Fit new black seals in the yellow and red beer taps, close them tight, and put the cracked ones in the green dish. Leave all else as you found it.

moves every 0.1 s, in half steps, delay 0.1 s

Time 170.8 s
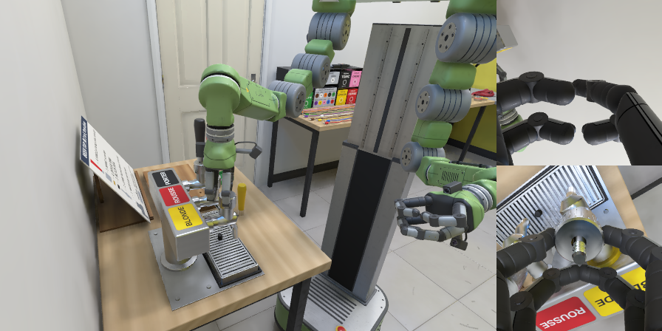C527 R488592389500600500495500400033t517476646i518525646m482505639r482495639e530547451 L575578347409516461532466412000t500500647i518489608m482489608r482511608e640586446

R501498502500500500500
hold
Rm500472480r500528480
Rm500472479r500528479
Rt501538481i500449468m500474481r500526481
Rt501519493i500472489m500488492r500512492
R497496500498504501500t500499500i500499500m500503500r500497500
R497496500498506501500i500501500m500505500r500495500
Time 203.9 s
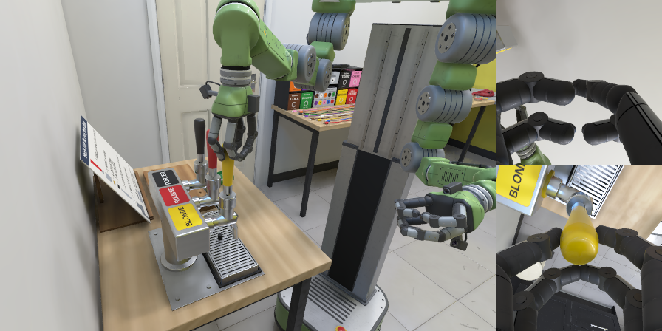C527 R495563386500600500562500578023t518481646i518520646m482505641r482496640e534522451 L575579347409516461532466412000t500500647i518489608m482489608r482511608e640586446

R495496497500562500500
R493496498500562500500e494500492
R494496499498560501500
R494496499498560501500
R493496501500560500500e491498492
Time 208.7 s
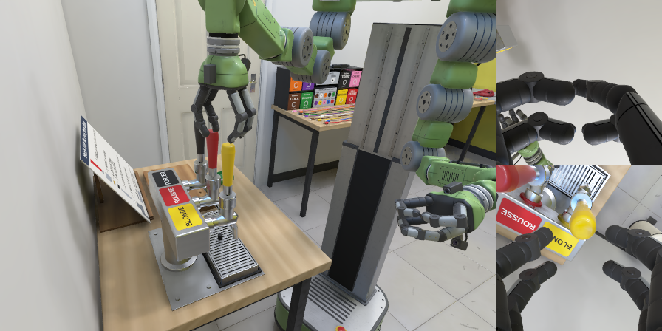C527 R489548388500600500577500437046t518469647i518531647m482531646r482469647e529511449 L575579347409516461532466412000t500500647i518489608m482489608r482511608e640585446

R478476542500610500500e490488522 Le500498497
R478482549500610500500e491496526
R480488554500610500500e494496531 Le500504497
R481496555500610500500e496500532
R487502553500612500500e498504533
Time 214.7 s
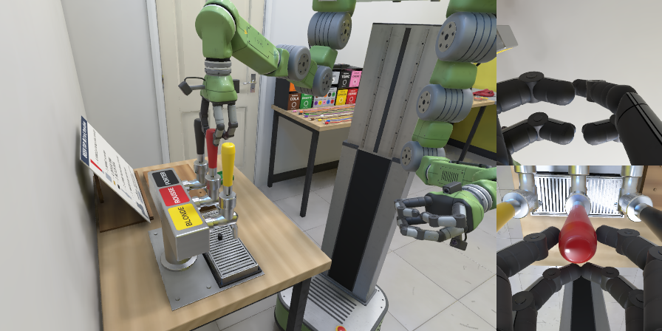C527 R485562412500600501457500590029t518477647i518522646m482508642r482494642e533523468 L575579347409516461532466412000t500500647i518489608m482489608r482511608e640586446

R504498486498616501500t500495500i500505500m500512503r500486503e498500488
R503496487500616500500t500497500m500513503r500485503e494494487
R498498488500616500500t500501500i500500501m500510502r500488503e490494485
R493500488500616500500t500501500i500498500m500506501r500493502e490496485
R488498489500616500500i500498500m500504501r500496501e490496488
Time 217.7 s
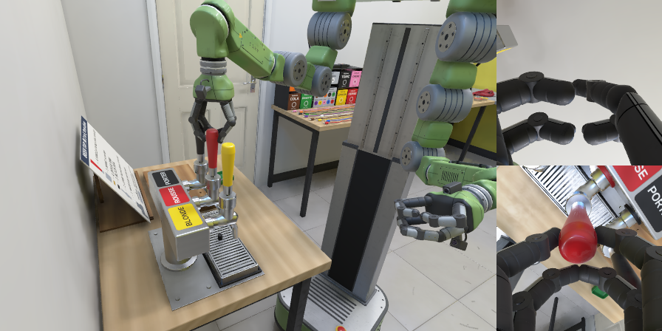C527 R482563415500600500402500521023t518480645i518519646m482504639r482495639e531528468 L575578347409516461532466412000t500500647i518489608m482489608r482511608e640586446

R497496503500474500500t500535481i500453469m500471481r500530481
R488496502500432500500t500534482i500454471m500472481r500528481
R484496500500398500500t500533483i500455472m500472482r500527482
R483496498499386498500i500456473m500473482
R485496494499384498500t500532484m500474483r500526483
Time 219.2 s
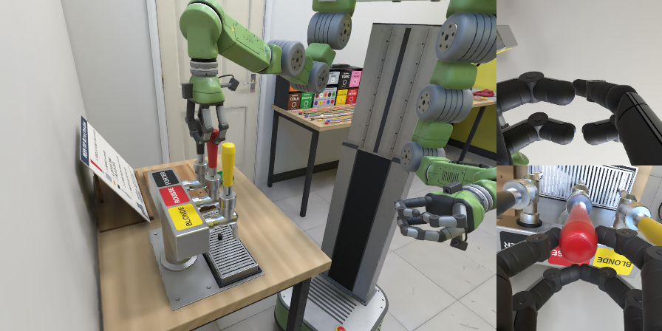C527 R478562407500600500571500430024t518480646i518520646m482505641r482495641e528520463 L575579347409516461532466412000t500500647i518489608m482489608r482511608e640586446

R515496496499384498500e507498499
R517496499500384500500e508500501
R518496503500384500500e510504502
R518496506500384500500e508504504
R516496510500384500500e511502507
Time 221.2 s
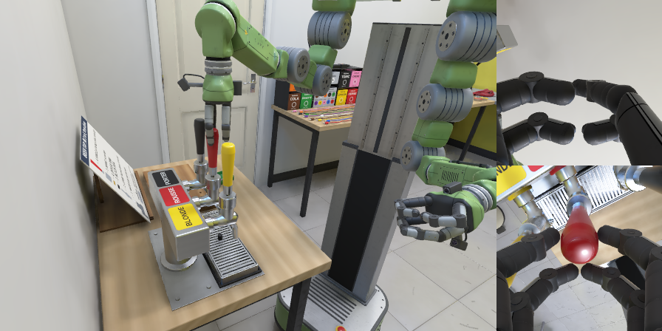C527 R485562410500600500508500600033t518475646i518524646m482509642r482491642e533524466 L575578347409516461532466412000t500500647i518489608m482489608r482511608e640585446

R494500487500616500500i500501500m500510503r500490503e490496485
R491498489500616500500t501500500m500512504r500488504e488496486
R488500492500616500500m500511503r500489503e488496489
R485498494501616502500m500507502r500493502e489496491
R485498497501616502500r500496501e488496492
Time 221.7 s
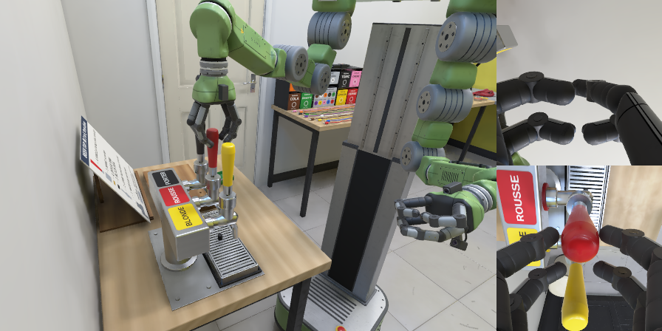C527 R483562406501600500590499544034t518475646i518526646m482522645r482478645e530523463 L575579347409516461532466412000t500500647i518489608m482489608r482511608e640586446

R484498500498614501500t500499501m500502501r500497501e488498495
R484498506498614501500e486504496 Le500500497
R485498510500616500500e487502497
R486498512500616500500m500501500e490498501
R487498513500616500500e494498505
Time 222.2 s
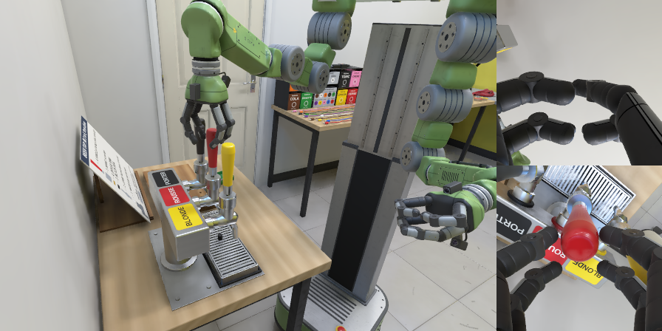C527 R479562406500600500584500446036t518474647i518526646m482525647r482475646e528523462 L575578347409516461532466412000t500500647i518489608m482489608r482511608e640586446

R490500516500616500500e495502507
R494500518500616500500e496504508
R498498520500616500500e499504508
R501498520500616500500e501502510
R505498522500616500500e503504510
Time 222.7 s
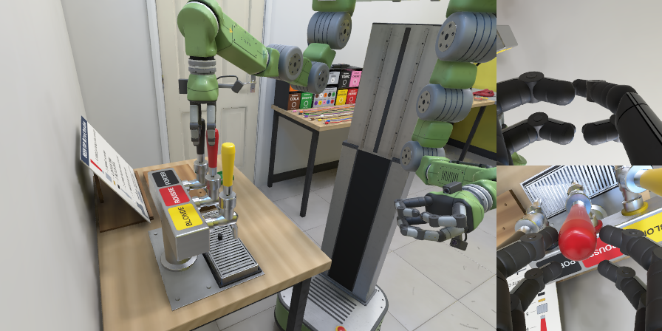C527 R477562410500600500497500400036t518474647i518526646m482526647r482475647e527523464 L575578347409516461532466412000t500500647i518489608m482489608r482511608e640586446

R508498519500616500500e506504510
R511500517500614500500e509500511 Le500500497
R514500514500614500500e510502509
R516498513500616500500e509506505
R518498509500616500500t500506499i500495500m500495500r500505500e509510505
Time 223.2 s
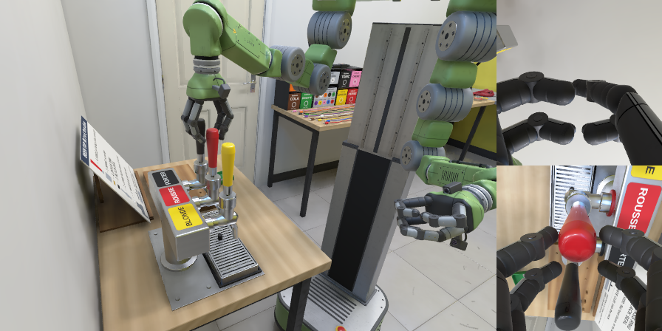C527 R479562414500600500413500450036t518474647i518526646m482526647r482475647e529524467 L575579347409516461532466412000t500500647i518489608m482489608r482511608e640585446

R519498505500616500500t500511499i500490500m500489500r500511500
R515500503500590500500t500504499i500495499m500494499r500506499
R507498502500548500500t500512495i500483493m500483493r500517493
Rt500523489i500468484m500471484r500529484
Rt500530484i500461477m500467479r500533479
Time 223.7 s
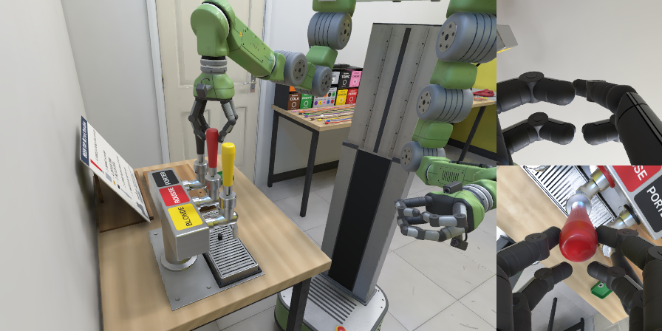C527 R482562415500600500402500521026t518479646i518521646m482511643r482490643e531527468 L575578347409516461532466412000t500500647i518489608m482489608r482511608e640586446

Rt500529485i500462478m500478486r500522486
R497496503500474500500t500532484i500459477m500476486r500524486
R490496503500432500500
R484496500500398500500
R483496498500386500500r500524485
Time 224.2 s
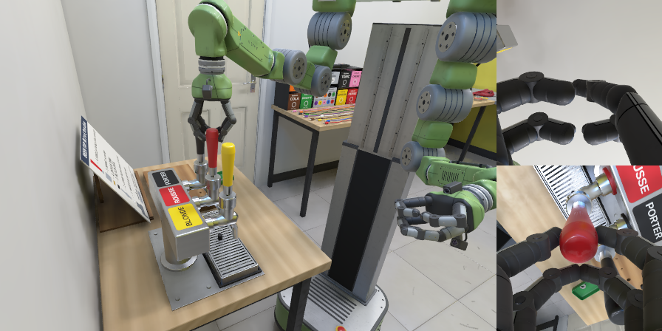C527 R481562415500600500400500490024t518480646i518520645m482505640r482495640e530526468 L575578347409516461532466412000t500500647i518489608m482489608r482511608e640586446

R483496496498384501500
R485496492497384500500
R488496489500384500500e490482491
R491496486500386500500e490490488
R496496485498386501500e491494486
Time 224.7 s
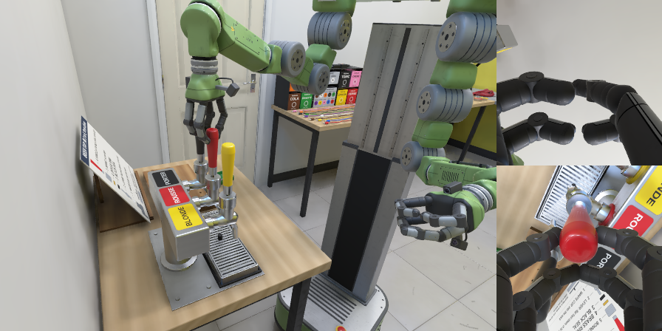C527 R477562412500600501458501409024t518480646i518520645m482505641r482495640e528521466 L575578347409516461532466412000t500500647i518489608m482489608r482511608e640586446

R498496486499384498500e494496487
R503496485500384500500e495496488
R506496485500386500500e498496488
R510496487500386500500e502498490
R512496490500384500500e504498492
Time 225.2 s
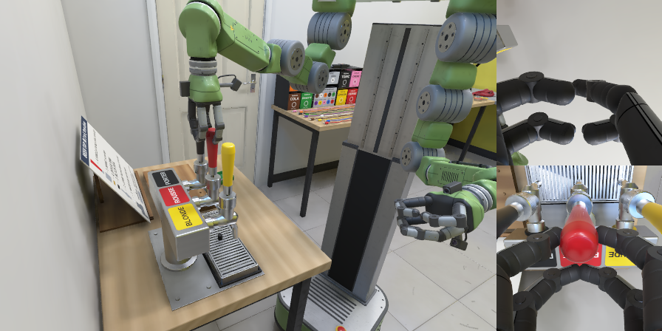C527 R477562408500600500555500416024t518481646i518520646m482505641r482495640e527520463 L575578347409516461532466412000t500500647i518489608m482489608r482511608e640586446

R514496491500384500500e506500495
R516496494500384500500e507500496
R519496497500384500500e508500501
R520496502500384500500e510500502
R518496506500384500500e509504505
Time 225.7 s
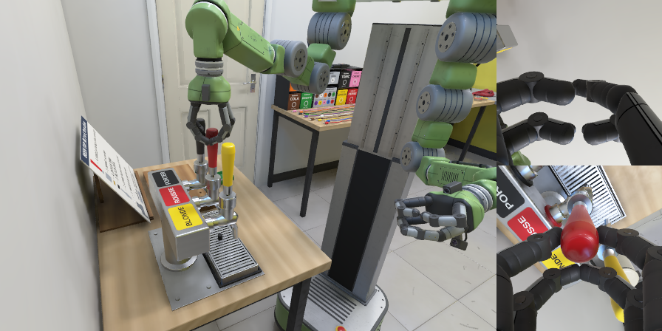C527 R482562406500600500599500514024t518481646i518521646m482505641r482495640e530520463 L575578347409516461532466412000t500500647i518489608m482489608r482511608e640586446

R518496509500384500500e511504507
R516496513500384500500t500530485i500458476e509502508
R513496515500384500500e508502509
R510496518500384500500e506504510
R507496520500384500500e506502510
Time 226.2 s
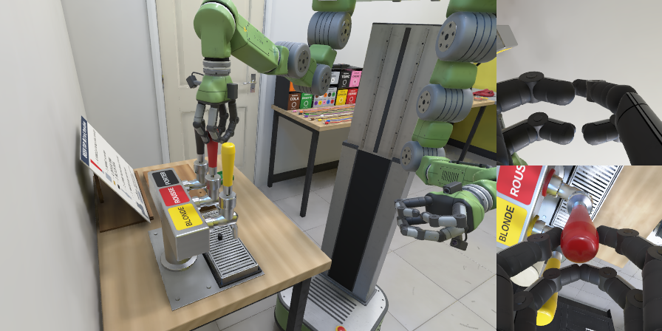C527 R485562408500600500548500588024t518481646i518521646m482505641r482495640e532521465 L575578347409516461532466412000t500500647i518489608m482489608r482511608e640586446

R502496522500384500500e502502509
R499496521500384500500e501502510
R495496519498384501500t500516494i500476491m500487493r500513493e499500508
R491496518498384501500t501500500i500499500m500499500r500501500e499492508 Le500500497
R495496512500434500500t500499500i500501500m500501500r500499500e498494504
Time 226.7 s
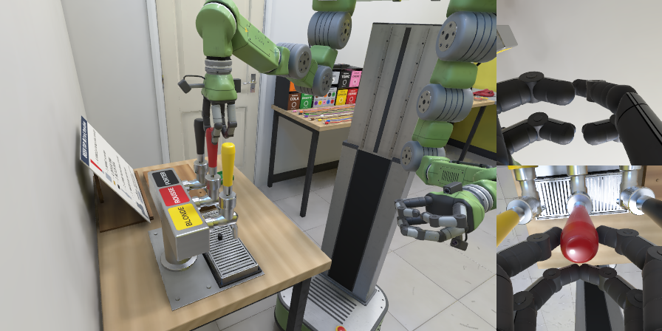C527 R485562412500600500450500586025t518480646i518521646m482505641r482495641e533522468 L575578347409516461532466412000t500500647i518489608m482489608r482511608e640586446

R503498500500520500500t500499500i500501500m500501500r500499500
R507498489500588500500t500499499i500502499m500501499r500499499
R506500485500612500500t500499499i500502500m500502500r500498500
R504500486500616500500t500497499i500504500m500503500r500497500e493506482
R503500487500616500500t500498500i500503500e496498485
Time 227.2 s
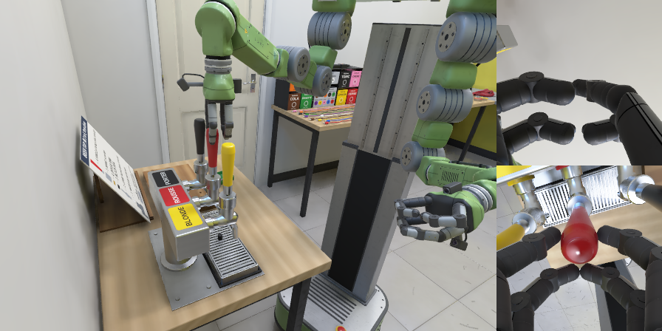C527 R485561411500600500488500599031t518477646i518524646m482508641r482492641e533524467 L575579347409516461532466412000t500500647i518489608m482489608r482511608e640586446

R498498486500616500500t500500501i500501500m500507502r500493502e493494485
R496500485500616500500t500500501m500511504r500489504e490496485
R491498489500616500500m500512504r500488504e490496488
R488498492500616500500m500509503r500491503e488496489
R485498494500616500500m500506502r500494502e488496489
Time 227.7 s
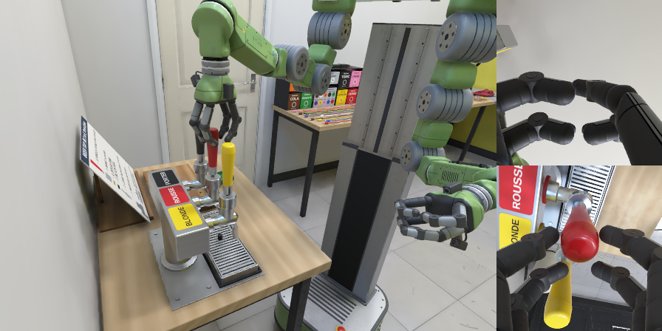C527 R484561407500600500579500562035t518475647i518526646m482521645r482480645e531523463 L575579347409516461532466412000t500500647i518489608m482489608r482511608e640586446

R485498497500616500500e487500490 Le500500497
R484498503500616500500e486498493
R484498506501616502500m500501500r500499500e489498496
R486500509500614500500r500499500e492500499
R486500512498616501500e491502502
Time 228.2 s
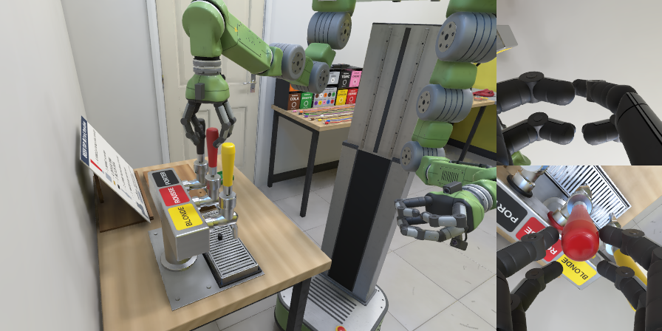C527 R480562406500600501593500464035t518475647i518526646m482525647r482475647e528522462 L575579347409516461532466412000t500500647i518489608m482489608r482511608e640586446

R487498513498616501500e494500505
R490498516500616500500e494500505
R494498518500616500500e495500507
R498498520500616500500e499504508
R501498520500616500500e501504510
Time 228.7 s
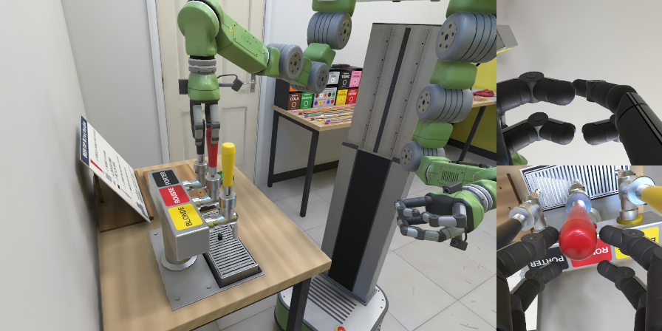C527 R477561409500600500518500402035t518475647i518526646m482525647r482475647e527522463 L575578347409516461532466412000t500500647i518489608m482489608r482511608e640586446

R504498520500614500500e503504510
R508498519500614500500e506506510
R513500518500616500500e506506508
R514500514500616500500e506504508
R515498511500616500500e508504506
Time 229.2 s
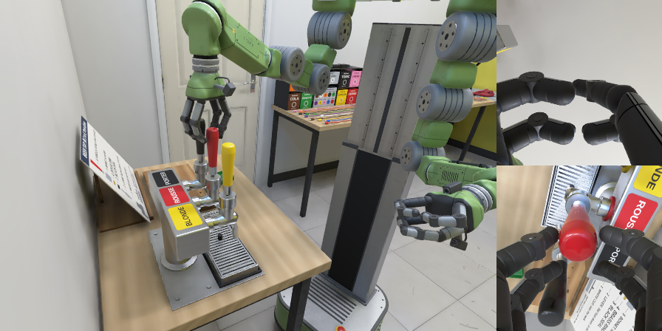C527 R478561414500600500425500434035t518475647i518526646m482525647r482475647e528524466 L575578347409516461532466412000t500500647i518489608m482489608r482511608e640586446

R518498509500616500500t500506500i500495500m500495500r500506500e508508504
R518500506500616500500t500510500i500490500m500489500r500511500e508512504
R515498503500590500500t500503499i500496499m500495499r500505499e504512499 Le500502497
R507498502500546500500t500512495i500484494m500484493r500516493
R501500502500514500500t500523488i500469484m500472484r500528484
